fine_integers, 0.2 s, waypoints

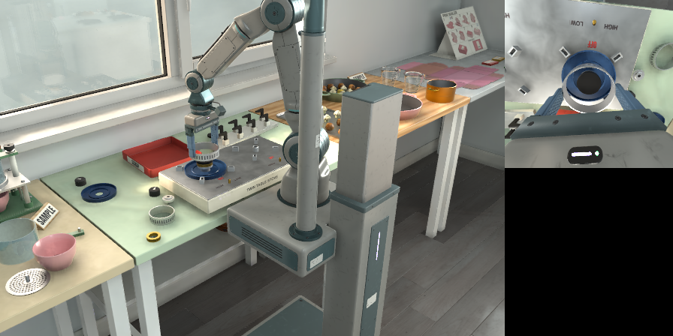R 389 119 140, -1 0 -100, -17 99 1, 96. Base. Camera -801 1013 795, 66 -61 -44, -69 -73 -1
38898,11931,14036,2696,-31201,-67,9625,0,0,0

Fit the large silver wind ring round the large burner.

38799,11950,12528,2697,-31201,-66,8500,5,0,-3
